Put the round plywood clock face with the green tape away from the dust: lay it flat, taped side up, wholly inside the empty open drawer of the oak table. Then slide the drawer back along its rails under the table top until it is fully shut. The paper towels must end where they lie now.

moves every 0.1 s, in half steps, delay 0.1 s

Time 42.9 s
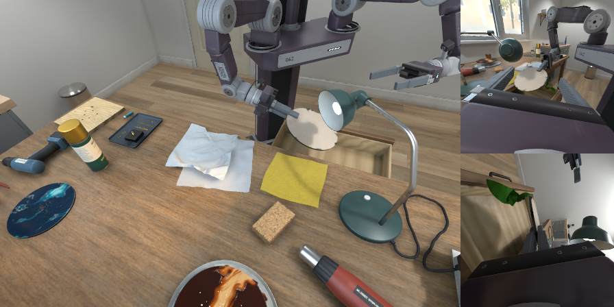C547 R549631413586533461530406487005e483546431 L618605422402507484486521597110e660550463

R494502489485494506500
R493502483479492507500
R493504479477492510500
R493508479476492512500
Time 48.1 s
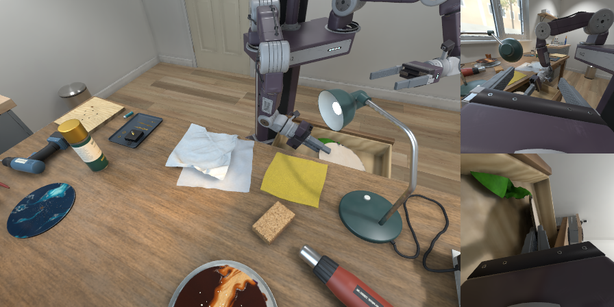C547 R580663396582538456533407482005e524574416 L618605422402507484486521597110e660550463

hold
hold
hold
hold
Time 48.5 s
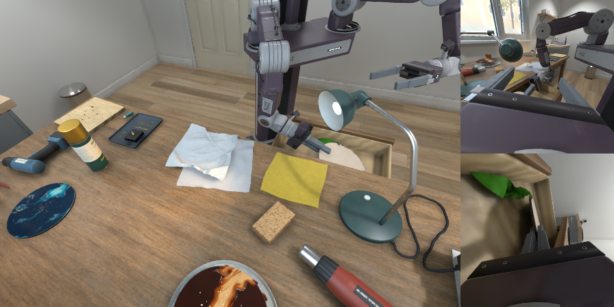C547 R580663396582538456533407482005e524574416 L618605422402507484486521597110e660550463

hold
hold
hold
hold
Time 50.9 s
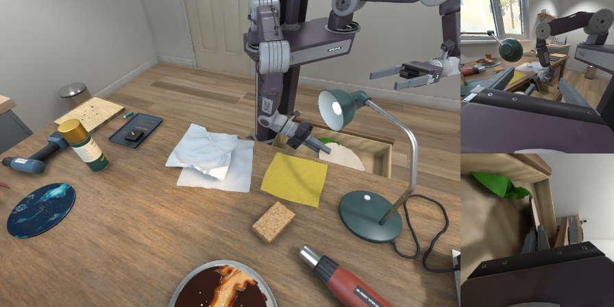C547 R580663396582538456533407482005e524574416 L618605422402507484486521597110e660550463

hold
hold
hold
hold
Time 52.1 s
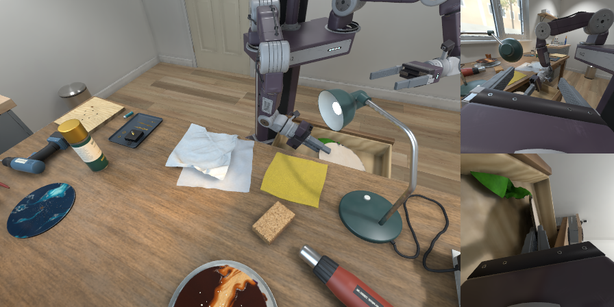C547 R580663396582538456533407482005e524574416 L618605422402507484486521597110e660550463

hold
hold
hold
hold
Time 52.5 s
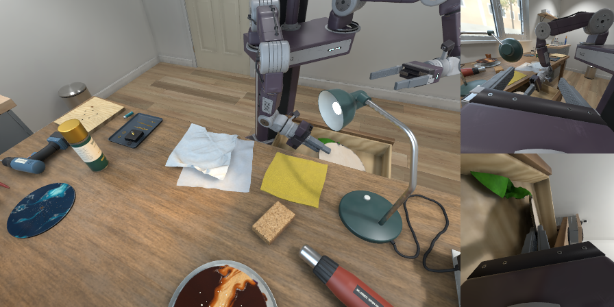C547 R580663396582538456533407482005e524574416 L618605422402507484486521597110e660550463

hold
hold
hold
hold
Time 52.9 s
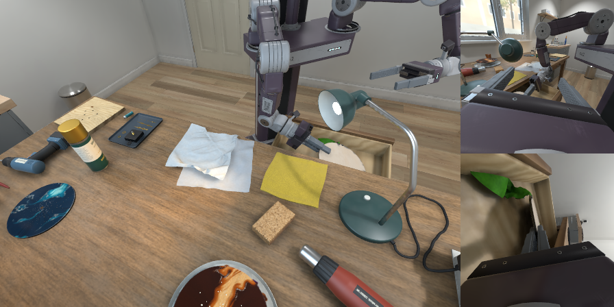C547 R580663396582538456533407482005e524574416 L618605422402507484486521597110e660550463

hold
hold
hold
hold
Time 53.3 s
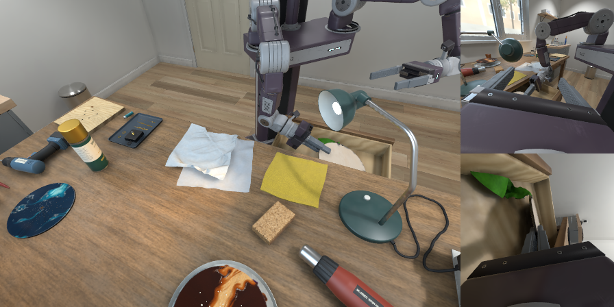C547 R580663396582538456533407482005e524574416 L618605422402507484486521597110e660550463

hold
hold
hold
hold
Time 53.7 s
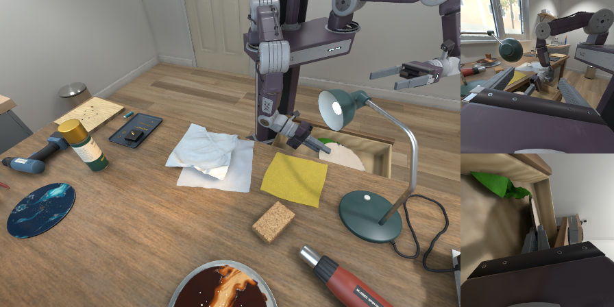C547 R580663396582538456533407482005e524574416 L618605422402507484486521597110e660550463

hold
R498498502500500500525
hold
hold
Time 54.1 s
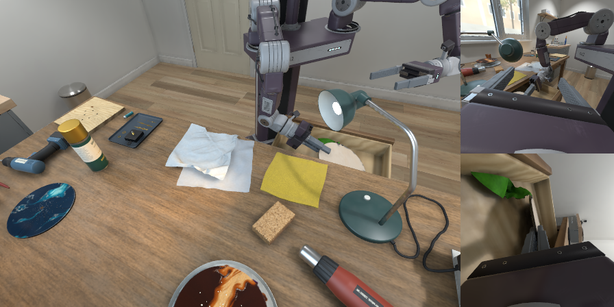C547 R579663396582538457534408482005e524574416 L618605422402507484486521597110e660550463

hold
hold
hold
R500500500500500500520
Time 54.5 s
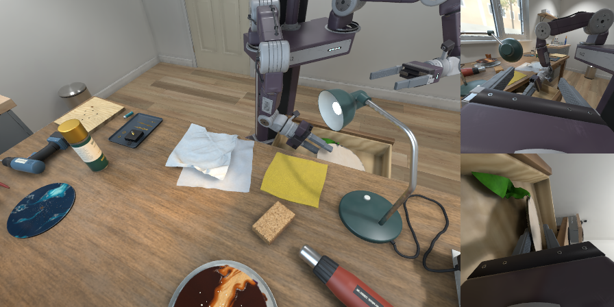C547 R579663396582538457534407482030e523574416 L618605422402507484486521597110e660550463

R498506502503500506500
R496512503506500513500
R496516503509500519500
R497518505511500520500
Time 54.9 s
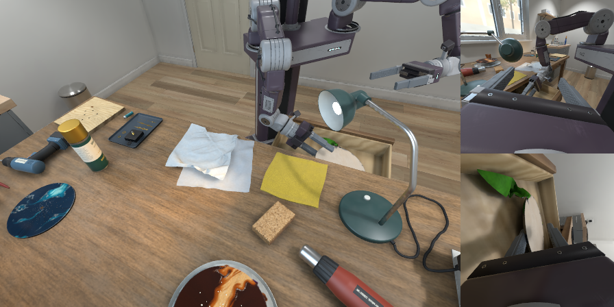C547 R579665396579544458539410479051e525573416 L618605422402507484486521597110e660550463

R495518505512500522500
R493518505512500524500
R493516505512500522500
R493514505512500522500
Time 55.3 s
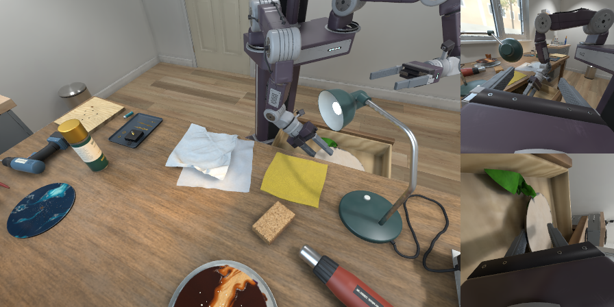C547 R578669396571560462553420472051e530566415 L618605422402507484486521597110e660550463

R493512505512500522500
R491510506512500522500
R491510506511500520500
R491508506511500518500
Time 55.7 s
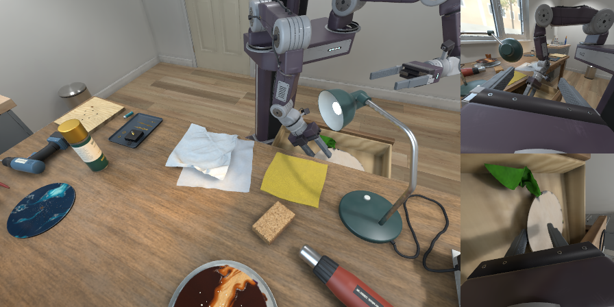C547 R576672397560573468565432466051e535559416 L618605422402507484486521597110e660550463

R487504506506500513500
R485500508
R483500511
R483498509
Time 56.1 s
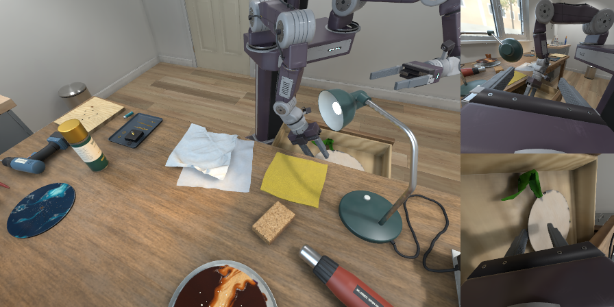C547 R574673399555579471570438463051e537556417 L618605422402507484486521597110e660550463

R485494508
R487486508500502500500
R489468508502506498500
R487446506501508496500
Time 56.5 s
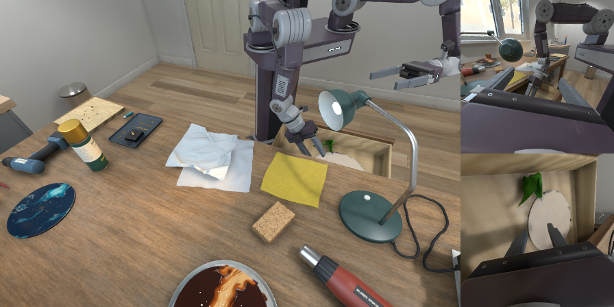C547 R571671400554579471569438462050e535555417 L618605422402507484486521597110e660550463

R483418507503514491500
R479400507504518489470
R467398507504524485500
R452406506503528481500
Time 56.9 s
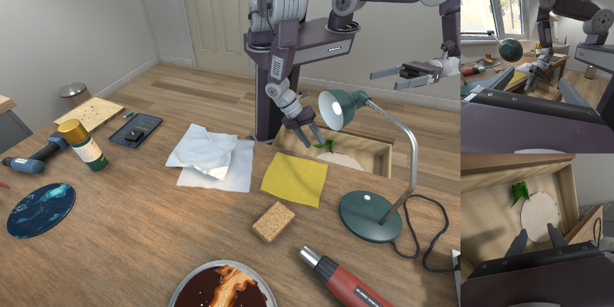C547 R567654401555576466561435454048e530541420 L618605422402507484486521597110e660550463

R437426500505532479500
R429448497507534479500
R422466494507534479500
R420474493505534481500
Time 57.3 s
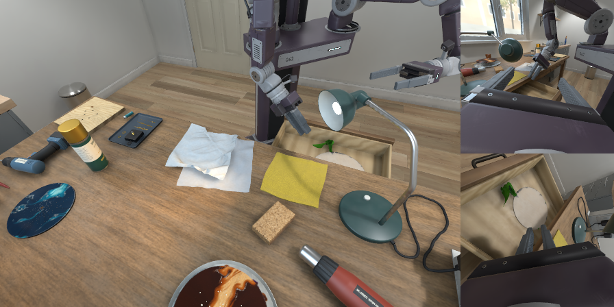C547 R554640402556570456538430439020e516529425 L618605422402507484486521597110e660550463

R418478493505534481500
R418478493505534481500
R418478493505534479500
R418480493505534481500
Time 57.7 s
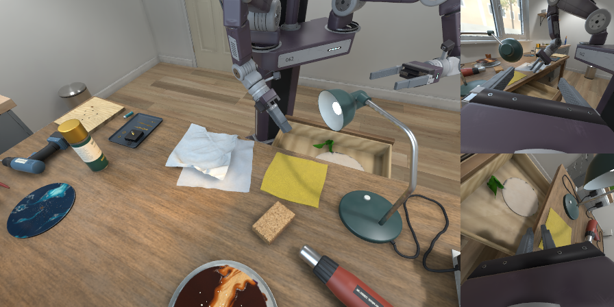C547 R536635400553564444512429430020e498529430 L618605422402507484486521597110e660550463

R418482493505534481500
R420482493505534481500
R420484493505534481500
R422486492505534481500
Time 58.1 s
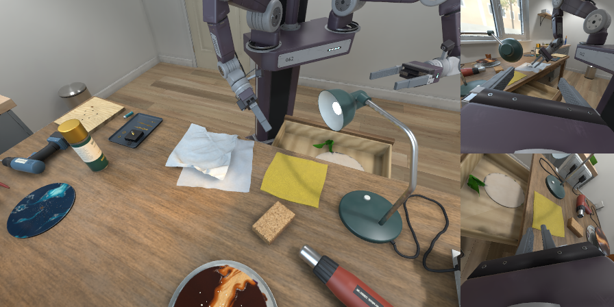C547 R519631398547559434484433428020e485528439 L618605422402507484486521597110e660550463

R423488490505534481500
R423492490505534481500
R426494492505534481500
R428496491505534481500
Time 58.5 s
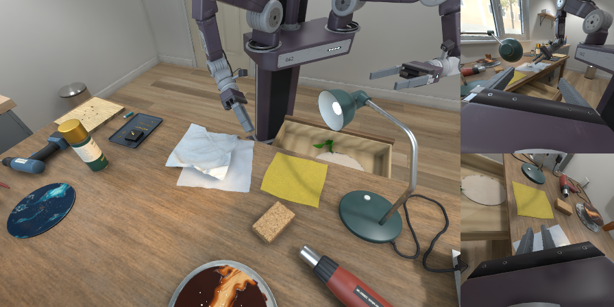C547 R501629396537555425454441434020e476528448 L618605422402507484486521597110e660550463

R427498489505534481500
R427500489505536483500
R430502491505536483500
R432502491505534481500
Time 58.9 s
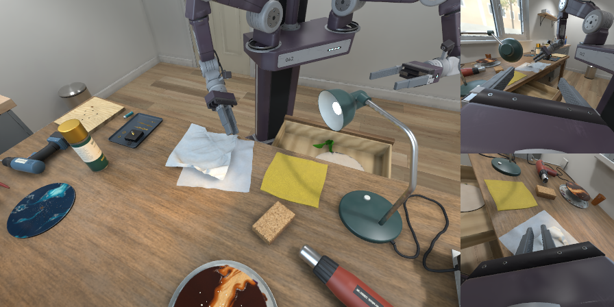C547 R485630393525554420431452446020e473530451 L618605422402507484486521597110e660550463

R431504489505534481500
R431506489505534481500
R434508490505534483500
R434510490505536483500
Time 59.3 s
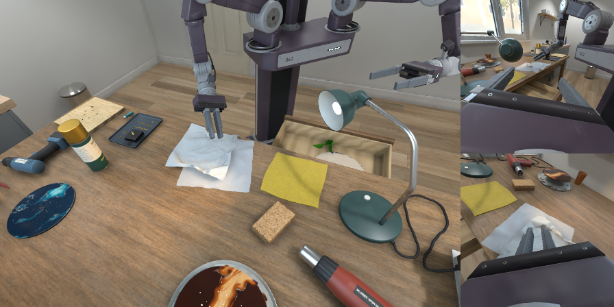C547 R473631391515554417415463461020e471531452 L618605422402507484486521597110e660550463

R436510490507536481500
R436510490507534481500
R436512490505534483500
R434512490505536483500
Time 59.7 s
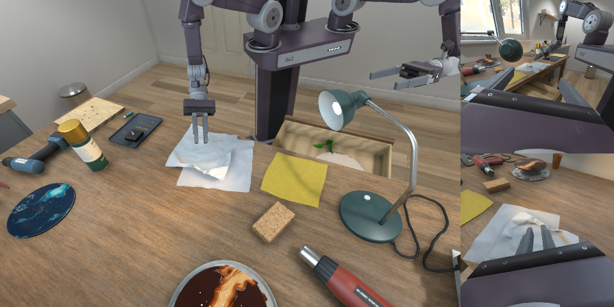C547 R459634388502557418404478482020e470533452 L618605422402507484486521597110e660550463

R436510490505536481500
R436510492505534481500
R438510494505534483500
R442510493506532485500
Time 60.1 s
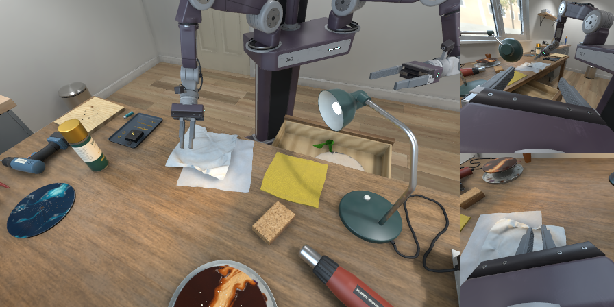C547 R445637386490561421401492506020e469535451 L618605422402507484486521597110e660550463

R457506495504524489500
R469504497503516491500
R484500499501510496500
hold
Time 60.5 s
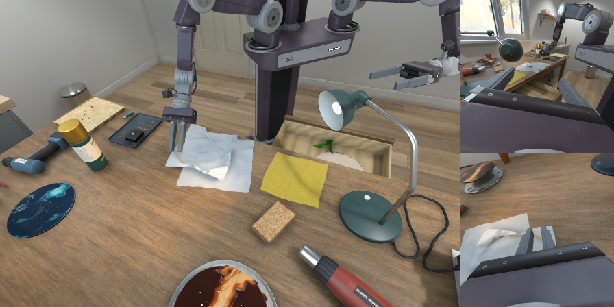C547 R436639384483564425402500522020e469537450 L618605422402507484486521597110e660550463

hold
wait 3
R502498502
hold
hold
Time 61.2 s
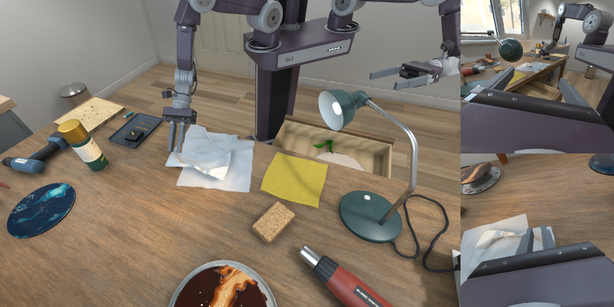C547 R436639384482564425403500523020e469537450 L618605422402507484486521597110e660550463

hold
R500516502
R500532500
R500536500
R500532500
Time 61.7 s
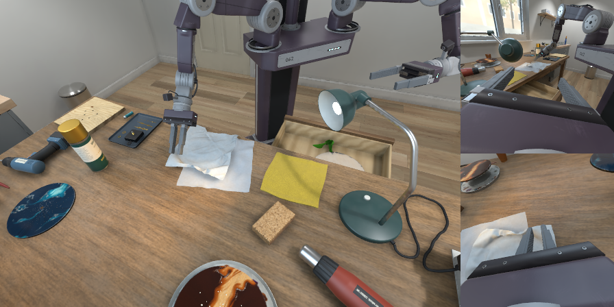C547 R436642384483564425403500523020e468540449 L618605422402507484486521597110e660550463

R500524502
R500516502
R500510502
R500506502
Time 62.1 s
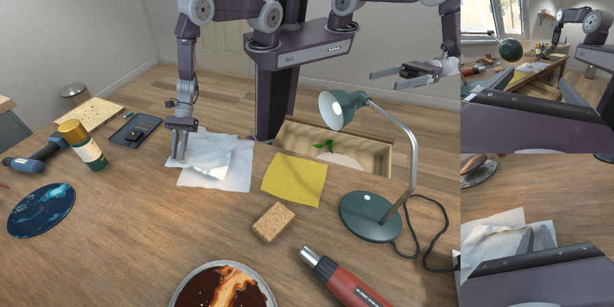C547 R436648384483564425403500523020e467545448 L618605422402507484486521597110e660550463

R497506494502498500500
R491506483
R490506475502496500500
R488506476
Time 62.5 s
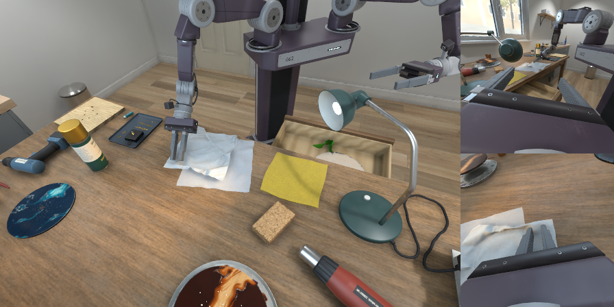C547 R435648382483564425402500522021e467546448 L618605422402507484486521597110e660550463

R488506476500496500500
R490506475
R490506475502498500500
R490506477502498500500
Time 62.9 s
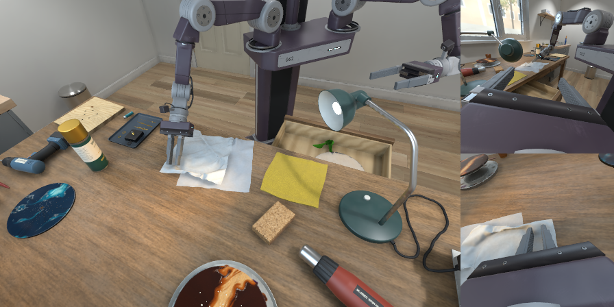C547 R433648377485564424402500519021e467549446 L618605422402507484486521597110e660550463

R494506487
hold
hold
hold
R500486500
